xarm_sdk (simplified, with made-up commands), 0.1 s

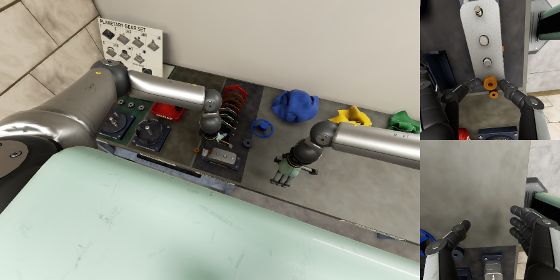R 414 -199 934, 0 0 -100, -100 0 0, 73, tips 0 -46 145, 23 45 147, 0 45 147, -23 45 147. L 419 123 932, 1 0 -100, -98 21 -1, 31, tips 0 25 145, 23 -103 129, 0 -24 147, -23 -100 131. Base. Head 19 62. Camera 116 21 1637, 44 15 -88, 33 -95 0
right.set_servo_cartesian([413.7, -198.9, 934.0, -179.9, 0.2, -89.8])
right.set_gripper_position(495)
right.move_thumb(0.0, -46.1, 144.9)
right.move_index(23.0, 45.0, 146.9)
right.move_middle(0.0, 45.0, 146.7)
right.move_ring(-23.0, 45.1, 146.7)
left.set_servo_cartesian([418.6, 122.8, 932.0, -179.6, -0.1, -102.3])
left.set_gripper_position(210)
left.move_thumb(0.0, 25.2, 144.7)
left.move_index(23.0, -102.7, 129.0)
left.move_middle(0.0, -23.6, 146.8)
left.move_ring(-23.0, -100.5, 131.1)
base.move(0.0, 0.0, 0.0)
head.move(19.0, 62.0)

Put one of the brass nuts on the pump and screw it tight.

right.set_servo_cartesian([413.8, -199.1, 933.8, -179.9, 0.1, -89.8])
right.set_gripper_position(500)
right.move_thumb(0.0, -46.5, 144.9)
right.move_index(23.0, 45.4, 146.9)
right.move_middle(0.0, 45.4, 146.7)
right.move_ring(-23.0, 45.5, 146.7)
left.set_servo_cartesian([418.6, 122.6, 931.5, -179.5, -0.2, -101.5])
left.set_gripper_position(207)
left.move_thumb(0.0, 25.3, 144.6)
left.move_index(23.0, -102.0, 129.5)
left.move_middle(0.0, -23.7, 146.8)
left.move_ring(-23.0, -102.7, 129.0)
base.move(0.0, 0.1, 0.0)
